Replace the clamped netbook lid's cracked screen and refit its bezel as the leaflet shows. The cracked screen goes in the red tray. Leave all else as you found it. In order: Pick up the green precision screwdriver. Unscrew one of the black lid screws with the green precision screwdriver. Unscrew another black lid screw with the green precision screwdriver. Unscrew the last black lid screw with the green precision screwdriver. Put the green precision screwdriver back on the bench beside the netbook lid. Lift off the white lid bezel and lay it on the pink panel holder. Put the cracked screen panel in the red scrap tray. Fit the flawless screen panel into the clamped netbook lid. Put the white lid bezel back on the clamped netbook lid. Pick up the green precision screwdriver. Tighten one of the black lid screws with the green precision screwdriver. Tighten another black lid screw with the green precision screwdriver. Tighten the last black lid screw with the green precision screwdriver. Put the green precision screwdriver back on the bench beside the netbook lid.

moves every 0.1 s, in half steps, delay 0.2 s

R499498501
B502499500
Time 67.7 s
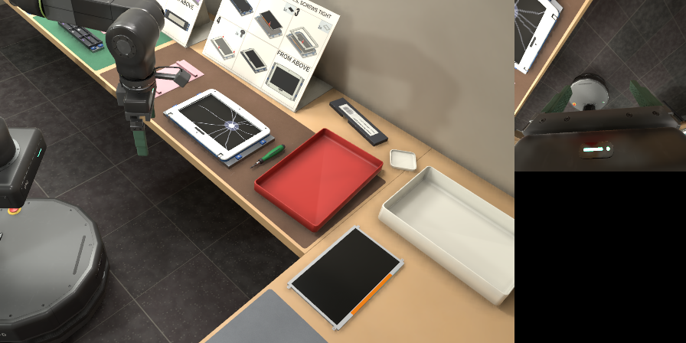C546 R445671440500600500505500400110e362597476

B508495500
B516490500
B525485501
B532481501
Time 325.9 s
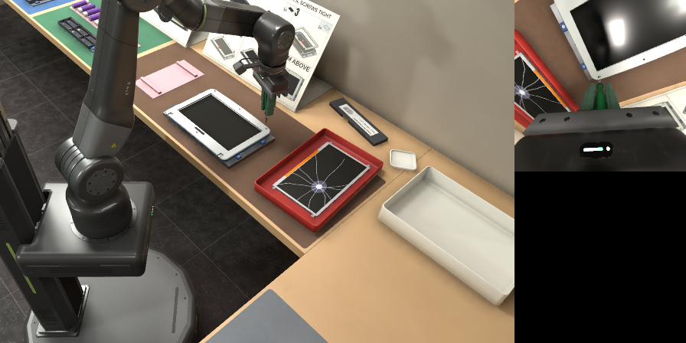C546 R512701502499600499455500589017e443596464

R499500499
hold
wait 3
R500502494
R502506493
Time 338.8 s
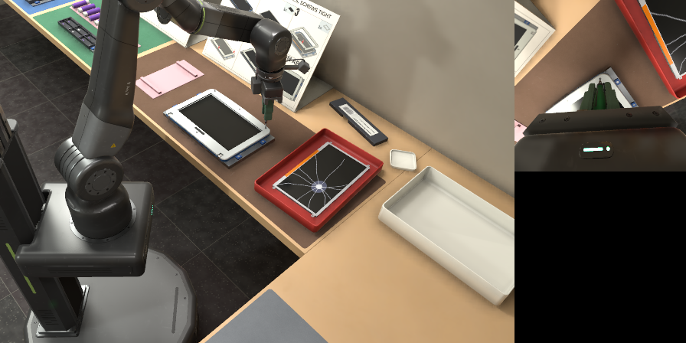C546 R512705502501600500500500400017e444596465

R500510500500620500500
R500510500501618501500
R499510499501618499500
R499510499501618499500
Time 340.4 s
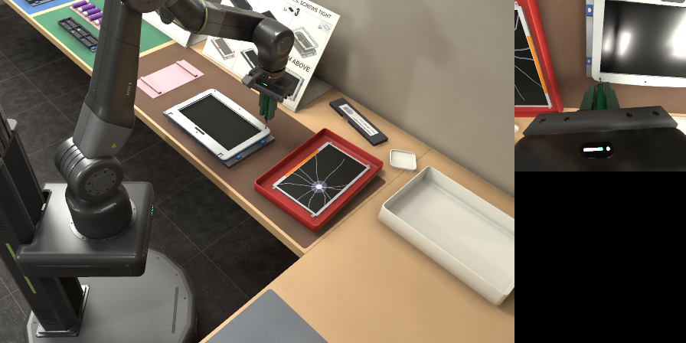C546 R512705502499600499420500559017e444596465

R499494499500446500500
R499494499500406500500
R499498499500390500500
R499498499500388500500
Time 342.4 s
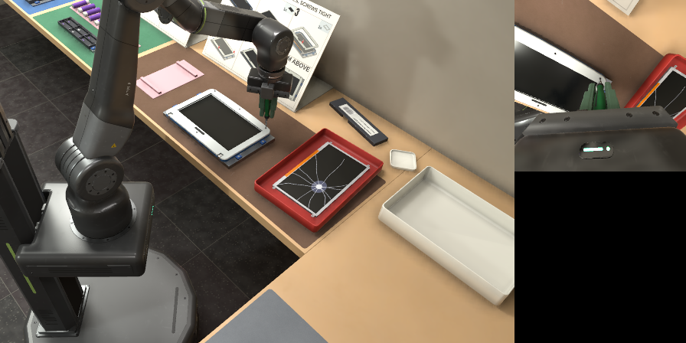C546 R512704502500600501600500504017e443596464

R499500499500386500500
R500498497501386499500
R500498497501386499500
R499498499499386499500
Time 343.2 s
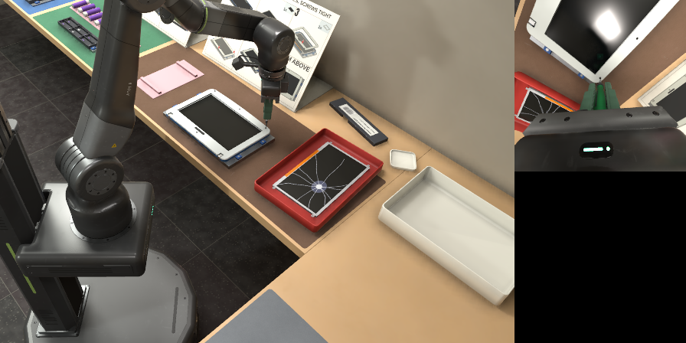C546 R512704502499600500478500598017e444596465

R499510499500488500500
hold
hold
R499510499500550500500
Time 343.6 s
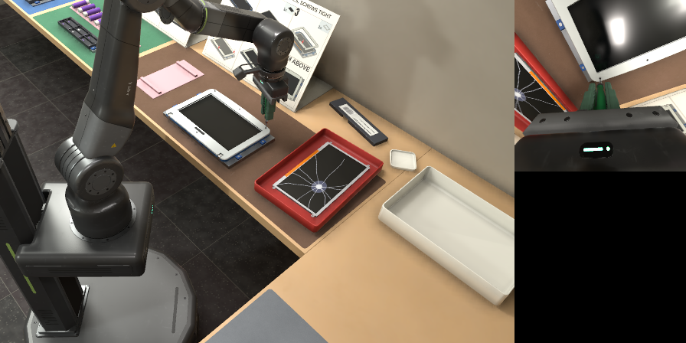C546 R512705502499600500455499589017e444596465

R499510499499600501500
R499510499499616501500
R499510499501618501500
R499510499501618501500
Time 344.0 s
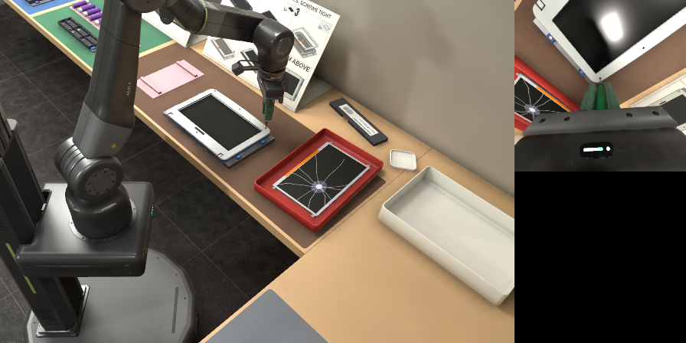C546 R512705502499600500500500600017e444596465

R499510499500620500500
R499510501500620500500
R500510500501618501500
R500510500501618501500
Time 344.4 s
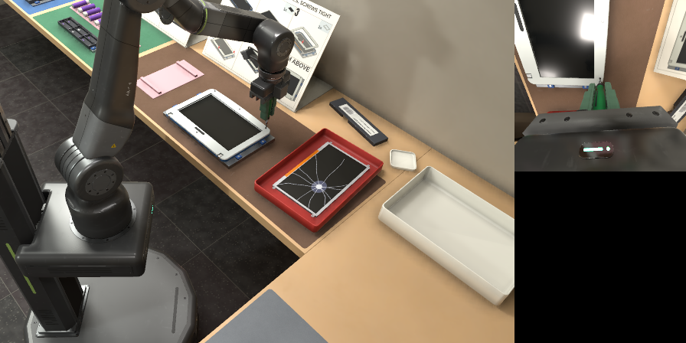C546 R512705502500600501579499562017e444596464

R500510500501620501500
R500510500500620500500
R500510500500618500500
R500510500503618500500
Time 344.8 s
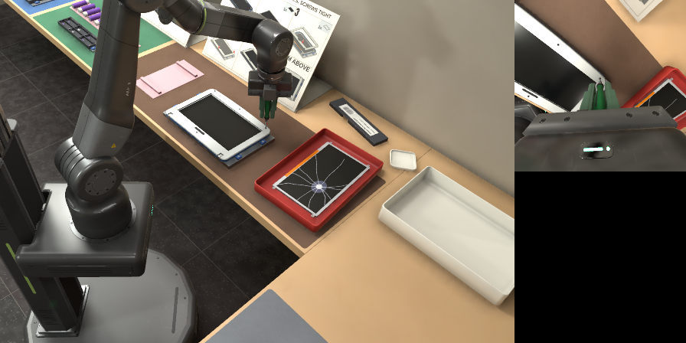C546 R512705502500600501599500488017e444596464

R500510500503620500500
R500510500500620500500
R500510500500618500500
R500510500501618499500
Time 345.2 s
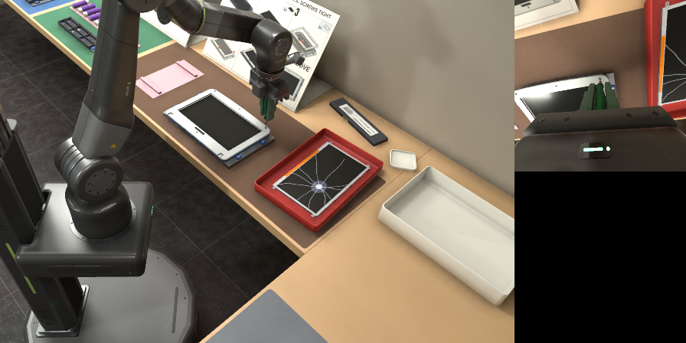C546 R512705501501600501543500410017e444596464

R500510500501618499500
R500510500500620500500
R501510499501620501500
R501510499501618499500
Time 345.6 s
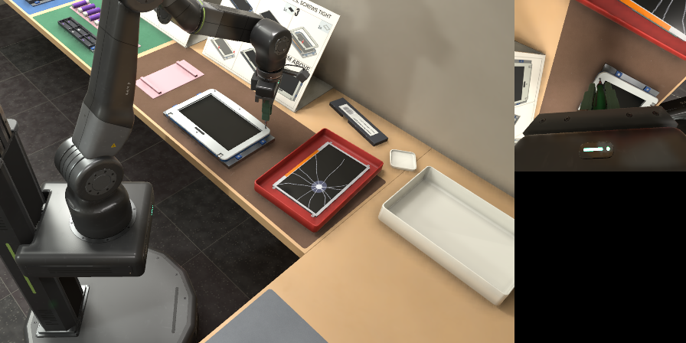C546 R512705502501600499457500410017e444596465

R500510500501618499500
R499510499500618500500
R500510500500620500500
R500510500500620500500
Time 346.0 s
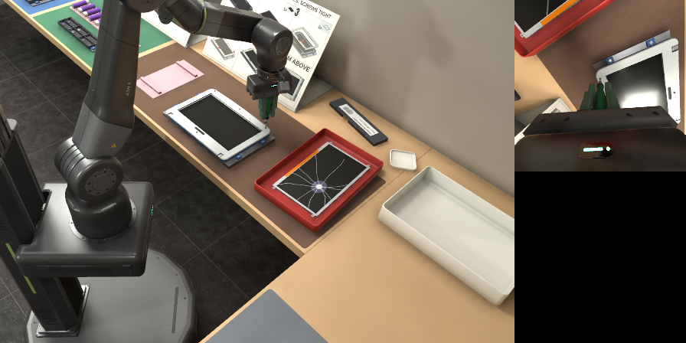C546 R512705502500600499403500477017e444596465

R500510500500610500500
R500510500500568500500
R499510499500526500500
hold
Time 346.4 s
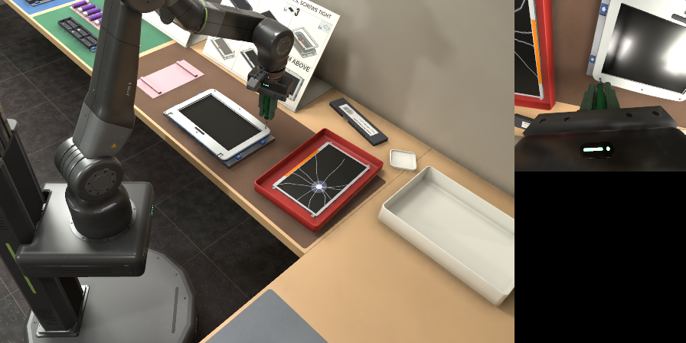C546 R512705502499600499417499556017e444596465

hold
R499502499500496500500
R499496499500482500500
R499494499500444500500
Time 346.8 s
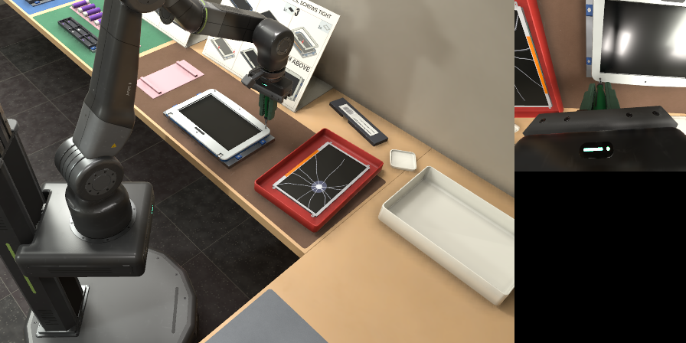C546 R512705502499600499420500560017e444596465

R499494499501408499500
R500496497501390499500
R500498497500386500500
R499500499500386500500
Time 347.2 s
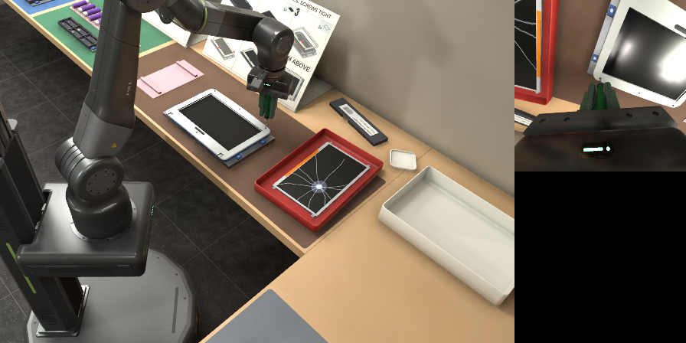C546 R512704502500600499401500512017e443596464

R500500500500386500500
R499498499499388499500
R499498499500388500500
R499498499500386500500
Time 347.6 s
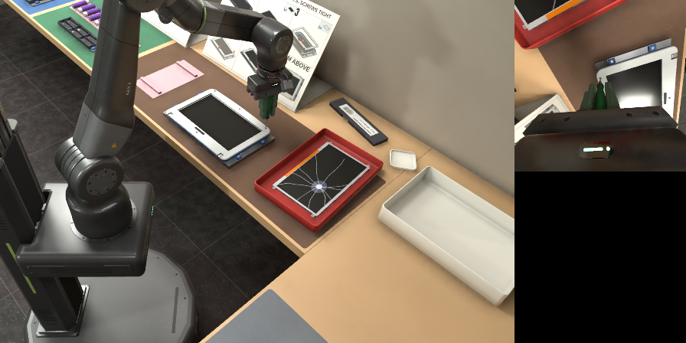C546 R513704502500600499421500439017e443596465

R499500499500386500500
R499500499500386500500
R499498499501386499500
R499498499501386499500
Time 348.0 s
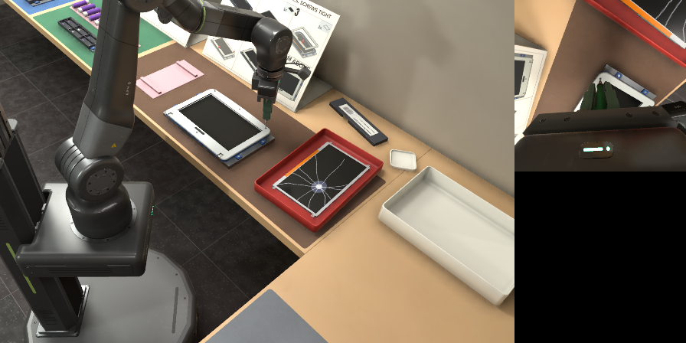C546 R512704502501600500507500400017e443596464

R499498499500388500500
R500500500500388500500
R499500499500386500500
R497498497499386499500
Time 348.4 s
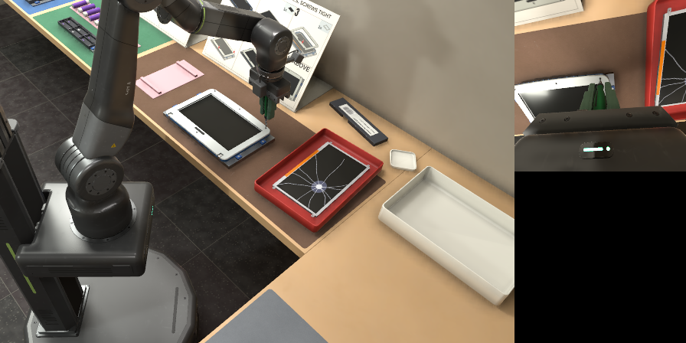C546 R513704502501600502581500441017e443596464

R499498499500386497500
R499498499500386500500
R499498499500386500500
R499500499501386499500
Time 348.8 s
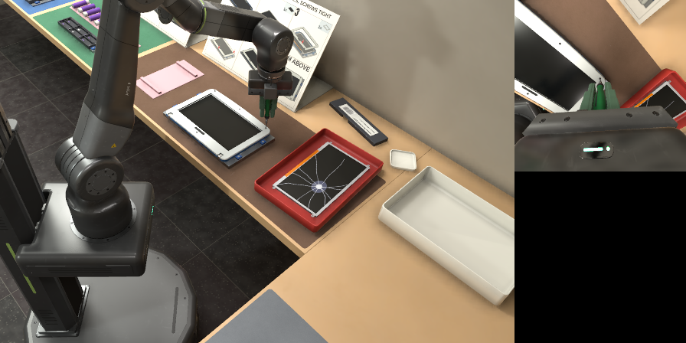C546 R512704502500600502599500515017e443596464

R497498497501388499500
R497498497500388500500
R499498499500386500500
R499498499500386500500
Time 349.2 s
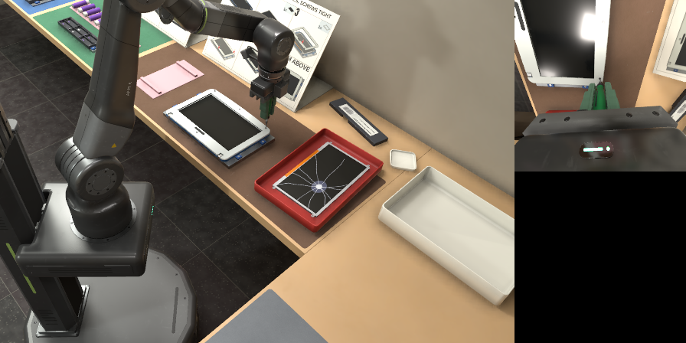C546 R512704502499600501543500590017e444596464

R499500499501392499500
R499506499501428499500
R499512499500466500500
R499510499500486500500
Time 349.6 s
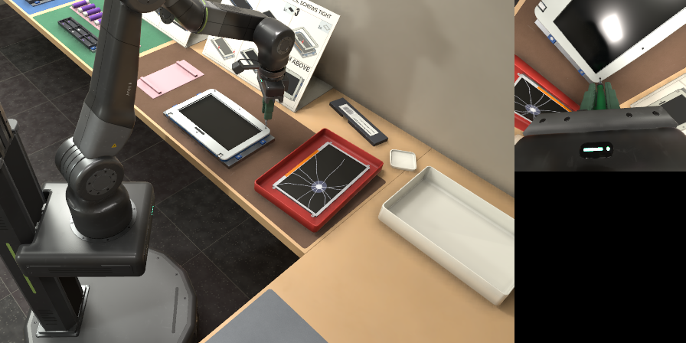C546 R512704502499600500463500593017e444596465

hold
hold
R499510499500552500500
R499510499500602500500
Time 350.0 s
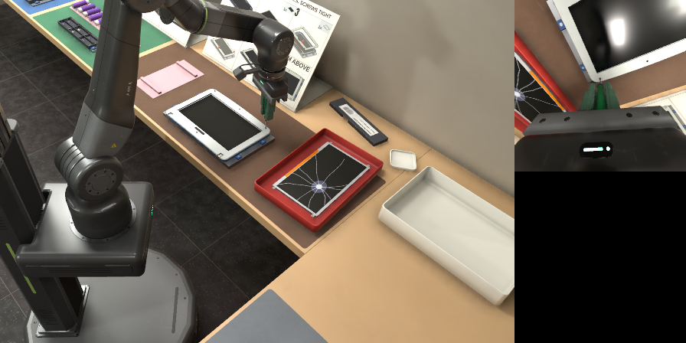C546 R512705502499600500454500589017e444596465

R499510499500616500500
R501510499501618501500
R501510499501618501500
R500510500499618501500
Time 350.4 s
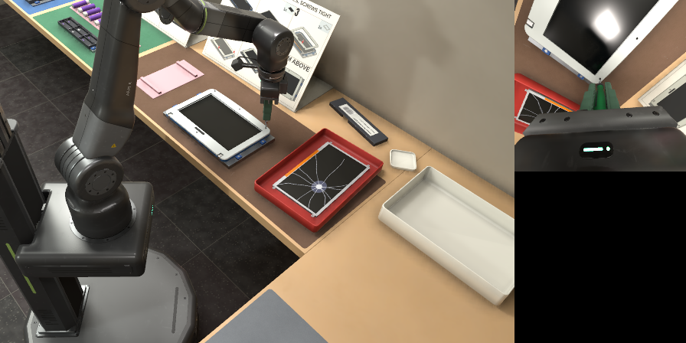C546 R512705502499600501522499597017e444596465

R499510499499620501500
R499510499500620500500
R499510499501618501500
R499510499501618501500
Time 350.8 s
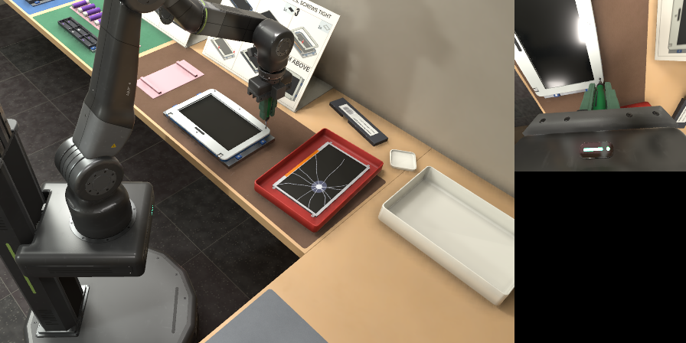C546 R512705502500600501590500543017e444596464

R500510500500620500500
R500510500500620500500
R500510500501618501500
R500510500501618501500
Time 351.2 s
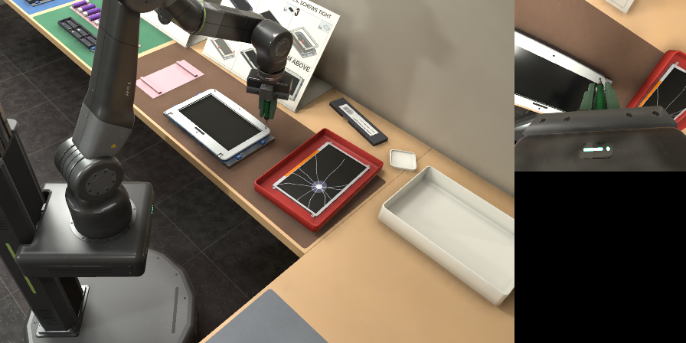C546 R512705502501600501590499456017e444596464

R500510500501620501500
R500510500501620499500
R500510500501618499500
R500510500500618500500
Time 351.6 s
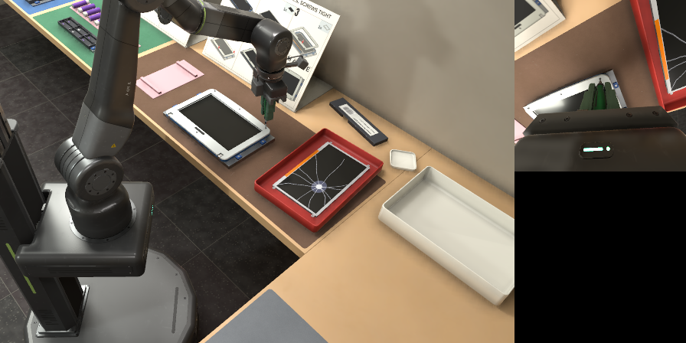C546 R512705502501600500533500406017e444596465

R501510499501620501500
R500510497501620499500
R499510499501618499500
R499510499500618500500
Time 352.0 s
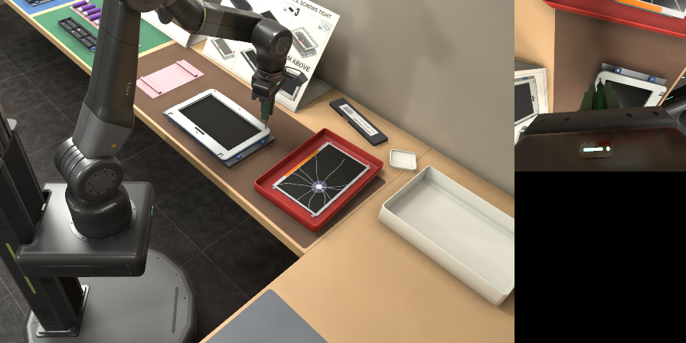C546 R512705502501600500437500422017e444596465

R500510500499618501500
R500510500500620500500
R499510499500620500500
R499510499500610500500
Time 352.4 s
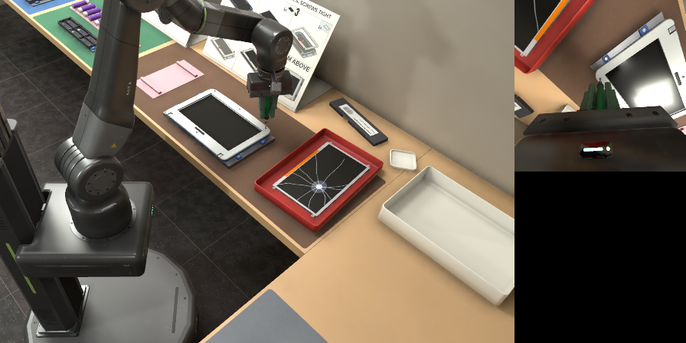C546 R512705502500600499400500500017e444596465

R499510499500568500500
R499510499500526500500
hold
hold
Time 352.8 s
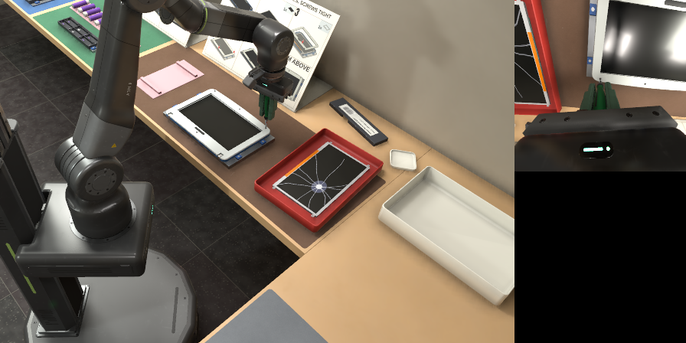C546 R512705502499600499419500559017e444596465

hold
R499502499500496500500
R499494499500482500500
R499494499500444500500
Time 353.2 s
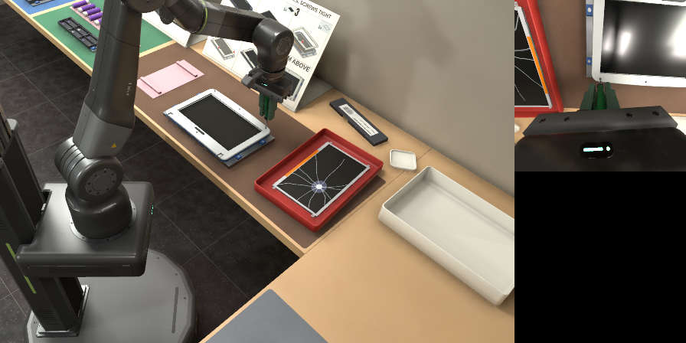C546 R512705502499600499420500560017e444596465

R499496499500406500500
R499498499500390500500
R499498499501388499500
R499498499501388499500
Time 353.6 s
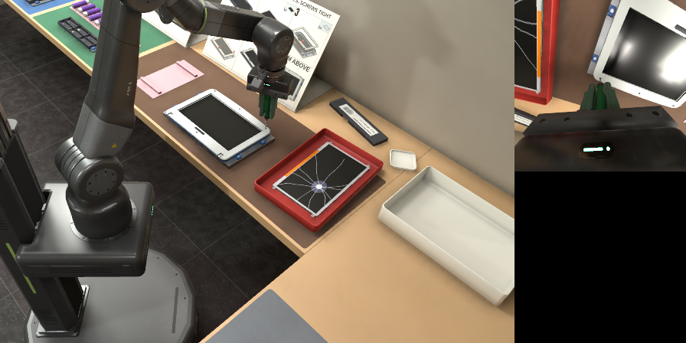C546 R512704502500600499401500511017e444596465

R500498497500386500500
R500500497500386500500
R499500499500386500500
R499498499500386500500
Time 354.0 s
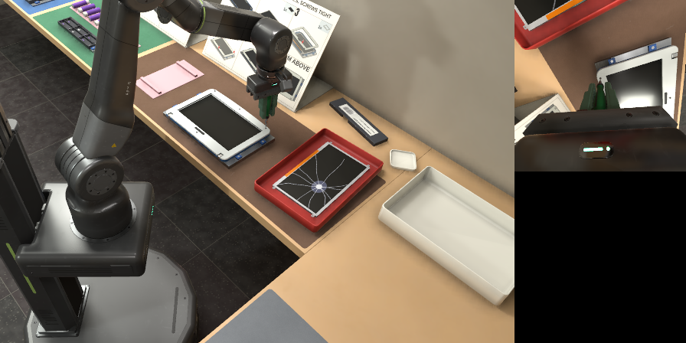C546 R513704502501600500428500431017e443596464

R500498500500386500500
R500498500500388500500
R499500499499388499500
R497500497499386499500
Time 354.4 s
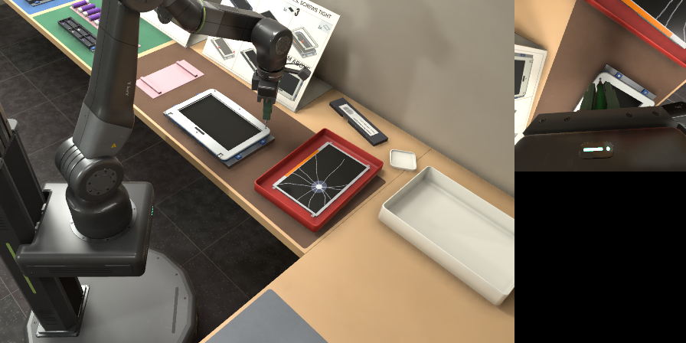C546 R513704502501600501507501400017e443596464

R497498500500386500500
R499498499500386500500
R499498499500386500500
R499498499500386500500
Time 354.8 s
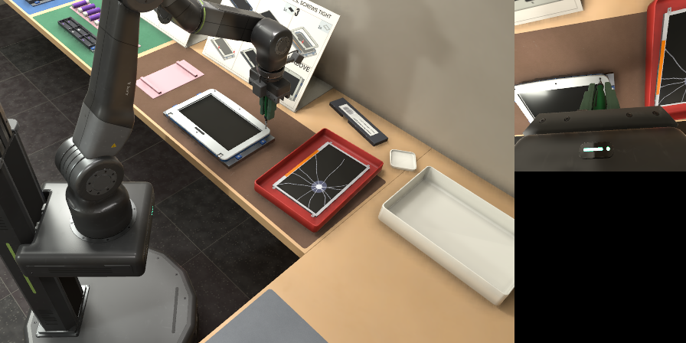C546 R512704502501600501574500433017e443596464

R499500499501386499500
R499500499501388499500
R497498497500388500500
R497498497500386500500
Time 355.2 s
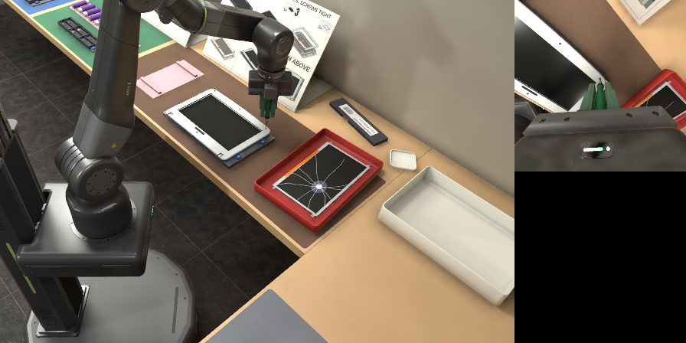C546 R512704502500600502597500525017e444596464

R499498499500386500500
R499498499500386497500
R499498499501386499500
R499498499500386500500
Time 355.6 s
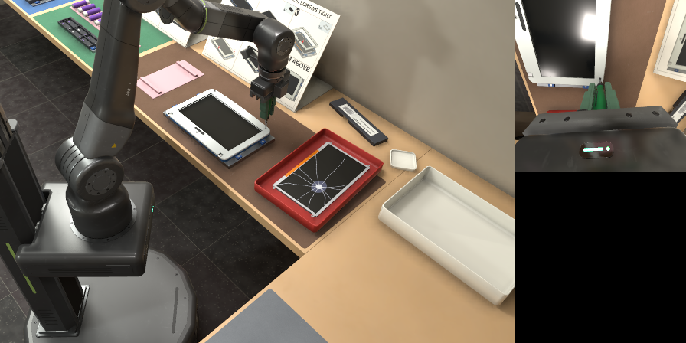C546 R512704502498600501542500591017e444596464

R500500497500394500500
R499506499501428499500
R499512499501464499500
R499510499
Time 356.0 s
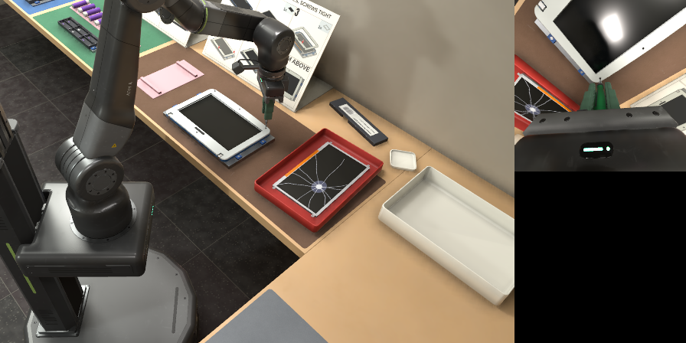C546 R512704502499600500469500595017e444596465

hold
hold
R499510499499550501500
R499510499499600501500
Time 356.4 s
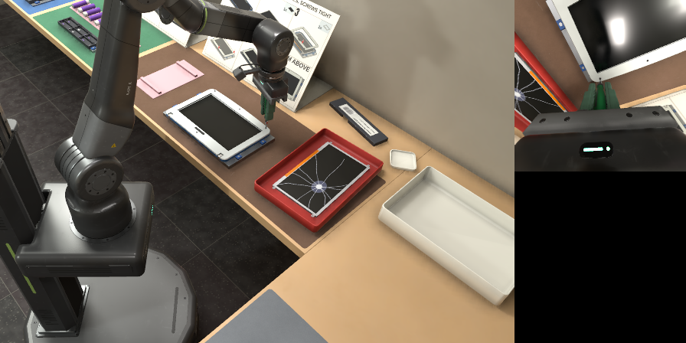C546 R512705502499600500454500589017e444596465

R499510499501616501500
R499510499501618501500
R499510499500620500500
R500510500500620500500
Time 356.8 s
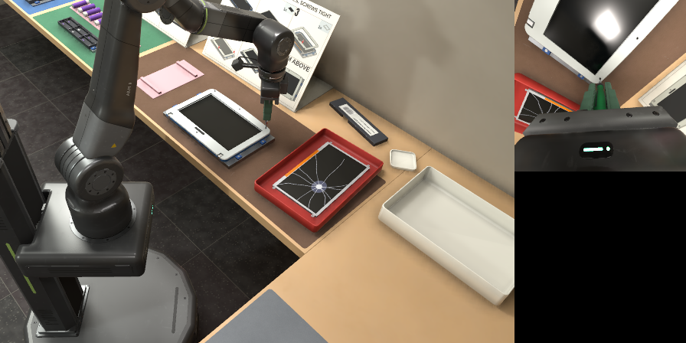C546 R512705502499600501511499599017e444596465

R500510500501618501500
R500510500501618501500
R500510500501620501500
R500510500500620500500
